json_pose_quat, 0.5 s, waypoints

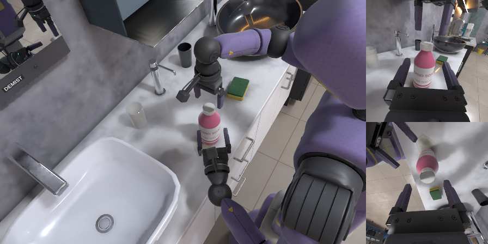R 383 -61 214, 0 0 -100, 100 -5 0, 68. L 335 2 147, 59 -79 16, -80 -60 0, 68. Camera 110 369 798, 40 -44 -80, -82 -56 -10
{"right": {"position": [0.383, -0.061, 0.214], "rotation": [0.001, -0.723, -0.690, 0.001], "gripper": 0.068}, "left": {"position": [0.335, 0.002, 0.147], "rotation": [0.339, 0.579, -0.292, 0.681], "gripper": 0.068}}

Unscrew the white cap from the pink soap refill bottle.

{"right": {"position": [0.384, -0.060, 0.202], "gripper": 0.061}, "left": {"position": [0.351, -0.017, 0.146]}}
